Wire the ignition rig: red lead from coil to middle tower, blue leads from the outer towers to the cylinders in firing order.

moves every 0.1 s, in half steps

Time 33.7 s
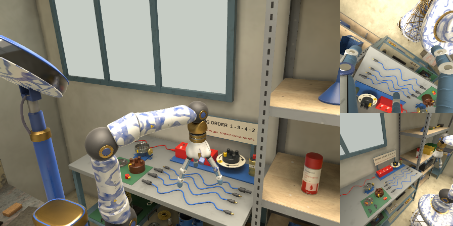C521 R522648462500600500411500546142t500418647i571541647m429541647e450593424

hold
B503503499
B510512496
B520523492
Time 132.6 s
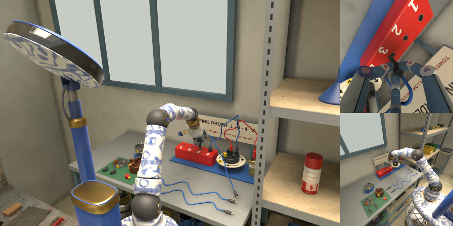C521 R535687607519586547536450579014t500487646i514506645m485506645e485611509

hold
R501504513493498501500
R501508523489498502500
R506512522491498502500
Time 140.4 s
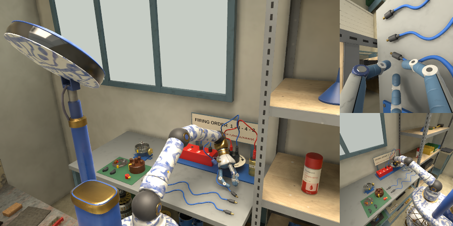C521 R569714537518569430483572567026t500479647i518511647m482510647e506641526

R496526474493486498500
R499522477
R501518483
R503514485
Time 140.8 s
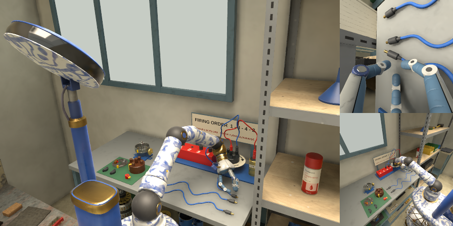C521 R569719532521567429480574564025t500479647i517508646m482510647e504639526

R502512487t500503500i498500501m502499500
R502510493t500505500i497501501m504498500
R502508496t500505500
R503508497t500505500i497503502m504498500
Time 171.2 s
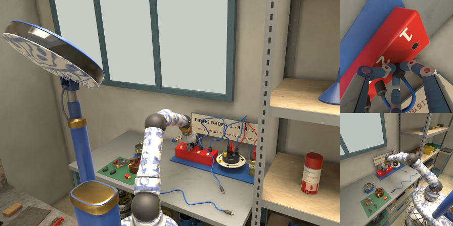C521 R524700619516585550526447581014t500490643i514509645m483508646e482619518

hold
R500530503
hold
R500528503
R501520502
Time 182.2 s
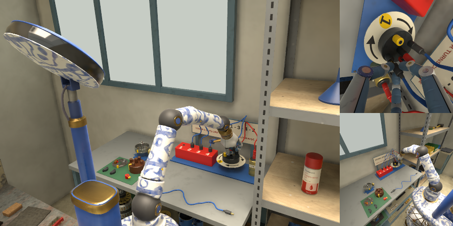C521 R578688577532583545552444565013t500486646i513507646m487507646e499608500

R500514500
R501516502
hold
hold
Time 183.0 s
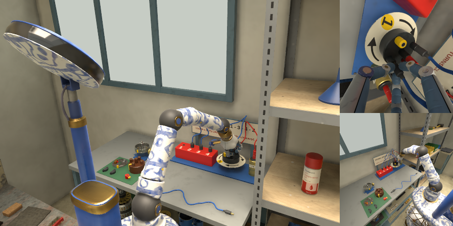C521 R578690577532583545551444565011t500489645i512507646m487508645e499609500

R500520500i469482475
R500522500t500522486
R501524502
R501526502
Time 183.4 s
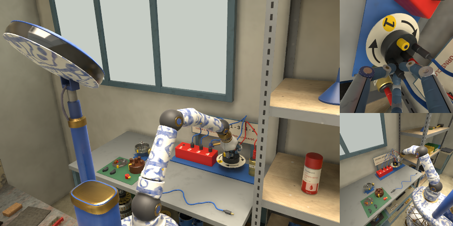C521 R578692577533583546551444565010t500491644i512508646m487509645e500609500

R501526502
R501530502
R501532502
R503532503
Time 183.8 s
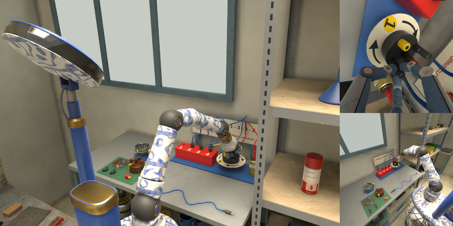C521 R578693577533582546551443565010t500493643i512510646m487510645e500609500

hold
hold
hold
R503522503
R501512502
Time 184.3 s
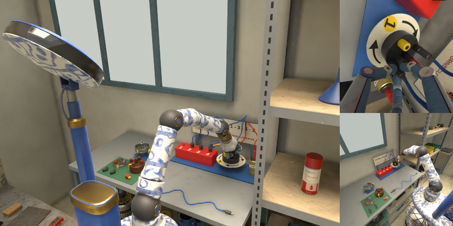C521 R578693577533582546551443565010t500493643i512510646m487510645e500609500

R500502500
R500494500
R499492498
R499492498
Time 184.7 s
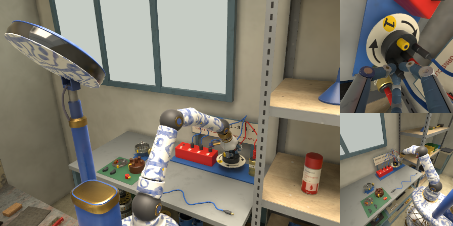C521 R578692577532583545552445566010t500491644i512507646m487508645e500609500

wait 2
R499496498t500518488i472484478m528484479
R499498498t500507495i484491490m516490491
R499496498t500494501i500500499m501499499
R496494495t500490502i506503501m496503501
R490484488t500490502i506504501m495503501
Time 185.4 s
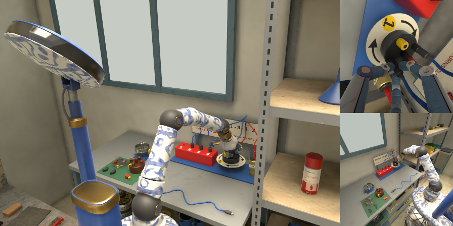C521 R578691577532583545552445566016t500485645i514508646m485509646e499608500

R480472480i506504501m496503501
R462468472500500503500t500498500i502502500
R444474466501504507500t500498500i503501500m498501500
R425482459506514522500t500495500i504502500m496502500
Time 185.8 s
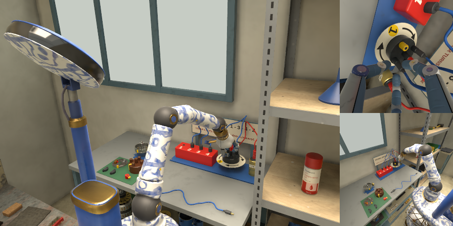C521 R570685571531584545553445565027t500479646i519511647m481511647e493603493

R411490455512522538500
R408498458512528548500
R409506462511530552500
R414512468508528552500
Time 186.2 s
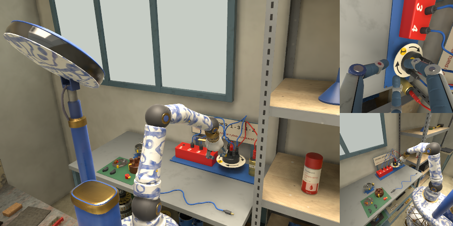C521 R550685562514587548579461548036t500474647i522513647m478513647e487597482

R418514470506528553500
R423516472505530554500
R424518473502530554500
R425520478499528554500
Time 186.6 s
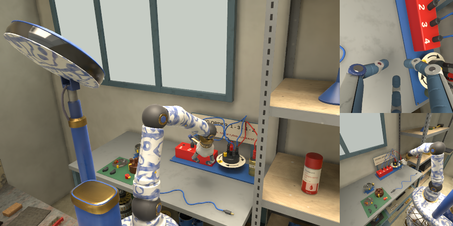C521 R533688556491586550596493528036t500474647i522513647m477513647e485595477

R425522478499528554500
R426524479496528554500
R426524479493528553500
R426526482491526553500
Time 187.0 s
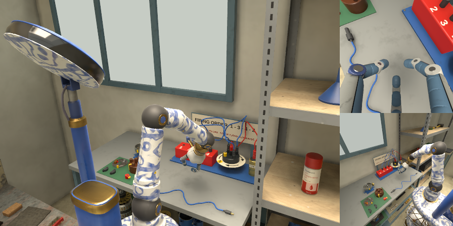C521 R518692552472581552596526510036t500474647i522513647m477513647e486595476

R425528481489524552500
R423530482488524553500
R419530483486522554500
R416534486485520553500
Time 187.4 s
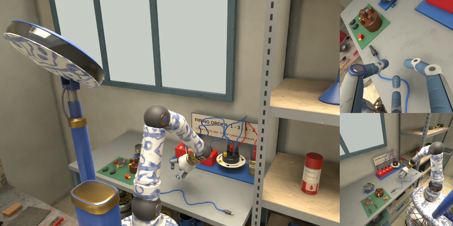C521 R499698548450569553575564487036t500474647i522513647m477513647e488596479

R413538488484518551500
R414540493481516548500
R416542498483514541500e511526559
R430538505490508528500
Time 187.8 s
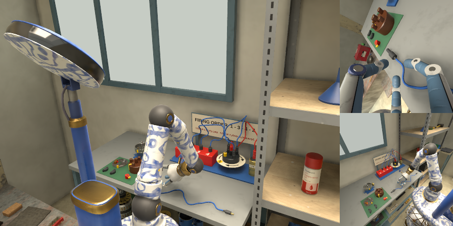C521 R480707546435556552547583469036t500474647i523513647m477513647e491600489

R445530510
R470518508
R490506501500500500500
hold
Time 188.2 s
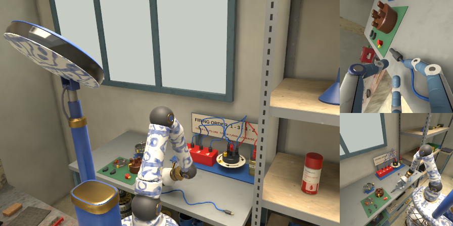C521 R473711547433553552542585467036t500474647i523513647m477513647e491602494

hold
R492508512497496497500
R481516521498490494500
R475520527496488493500
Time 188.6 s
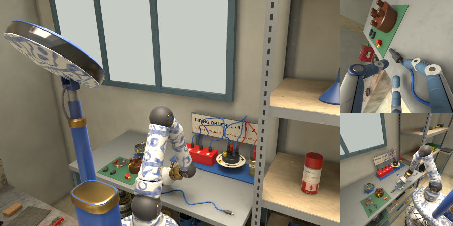C521 R471712549432555549545584468036t500474647i523513647m477513647e490603496

R477520525495490494500
R477518520497494497500
R482516516
R486512512
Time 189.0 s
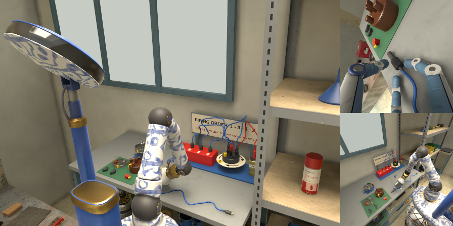C521 R466716554431558544548582468036t500474647i523513647m477513647e489606501

R489510509
R490508506
R491508505t500503500i497499500m503499500
R495508504t500505500i495499500m504499500
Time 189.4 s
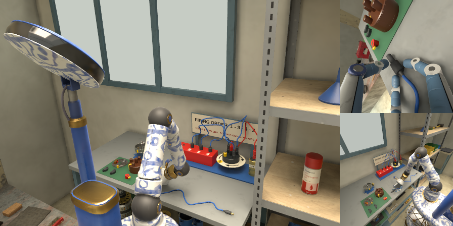C521 R464718555431558544548582469034t500474647i522510646m478510646e488607503

Rt500505500i496499500m504500500
R498506501t500505500i496500501m504500501
R499506498t500505500i496500501m504500501
R500508500t500505500i496500501m504501501
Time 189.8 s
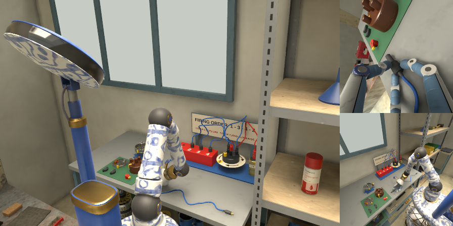C521 R464719555431558544548582469022t500481647i518507646m482507646e488607503

Rt500505500i500504500m499504500
R498506501t500503498i495502498m505502498
Rt500506497i491500497m509500497
Rt500508495i488497495m513498495
Rm512498496
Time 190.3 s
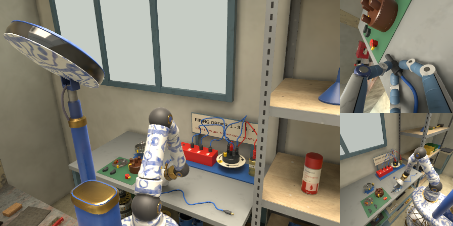C521 R464719556431557544548582469019t500482646i516505646m483505645e489608504

Rt500508496i489498496
Rm510499496
R500502500t500510496i488497495m511498495
R500492500t500511495i487496494m513497494
R500480500500500497500
R503464503505496493500i487494493m513495494
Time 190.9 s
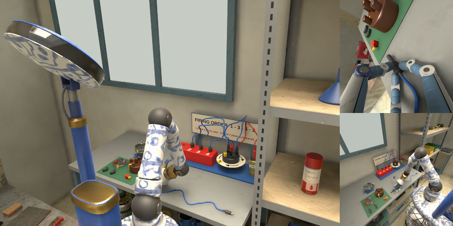C521 R464718556432558544549582469015t500485645i514506645m486506645e488606502

R507452508511492485500
R514440517519486473500t500508496m512494494
R521432524524478463500
R526434533527474458500
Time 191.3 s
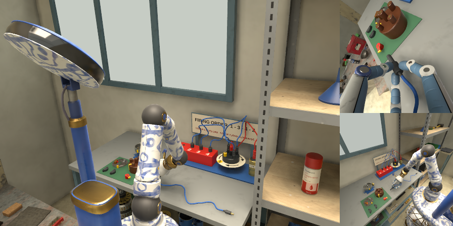C521 R467706559438564545565574485015t500485645i514506645m486506645e483599490

R528442539527472455500
R532448543527472452500
R537456545526470454500
R538462547523470453500
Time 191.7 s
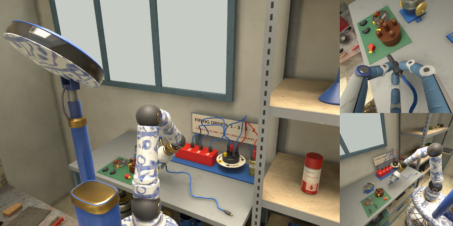C521 R474695568451574547587548514015t500485645i514506645m486506645e479596482

R536468548520468453500
R533472548520468453500
R536476548519466452500
R538478549516466452500i488492493
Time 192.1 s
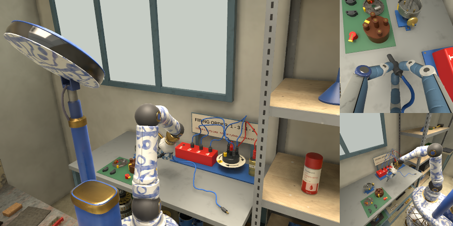C521 R482689578467581549590513541015t500485645i514506645m485506645e478596483

R536480551515466453500
R537484552512466453500
R537486552509466452500
R539488554508464451500
